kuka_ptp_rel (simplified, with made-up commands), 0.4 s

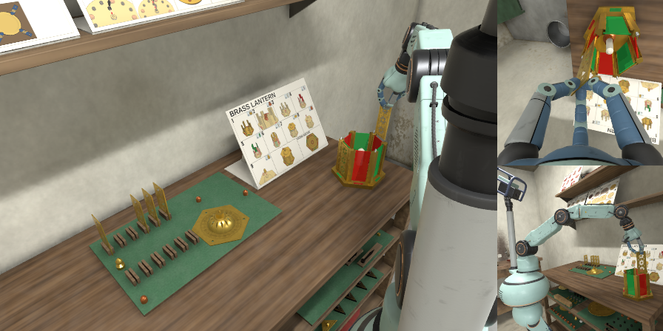R joints 61 54 43 16 62 -127, 406 -638 1078, 31 -19 -93, 48 88 -2, 0, tips 0 -8 146, 6 5 146, -5 5 146. Torso joints 312. Base. Camera -61 406 1587, 61 -55 -57, -69 -72 -5

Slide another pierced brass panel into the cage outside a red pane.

PTP_REL {A1 0.19, A2 0.04, A3 1.05, A4 0.24, A5 -1.00, A6 -0.56}
GRIP(21.5)
